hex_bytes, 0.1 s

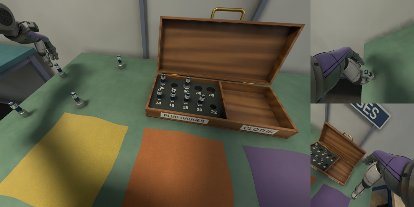R 390 -17 149, 0 100 0, 15 0 99, 96, tips 15 -12 123, 21 106 124, 4 106 125, -13 107 122. L -453 293 513, 0 100 0, 20 0 -98, 42, tips 15 -18 125, 21 -75 126, 4 -75 126, -13 -76 122. Base. Head 9 49. Camera 385, 0 75 66, 100 0 0

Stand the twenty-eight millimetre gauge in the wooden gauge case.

8008008008008008000008008008008008008008008008008008008007FE8008268008008008FB800800800800800800800800800800800800800800800800800
